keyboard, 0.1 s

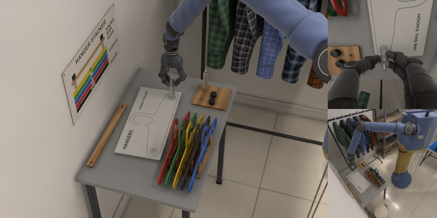R -10 1612 1803, 0 100 0, -92 1 39, 13, tips 0 -17 176, 15 17 178, -15 20 178. Base. Camera 2504, -2 71 71, 100 3 0

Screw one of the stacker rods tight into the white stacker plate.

> r1 z4 thumb 0 -1 0 index 0 1 0 middle 0 2 0
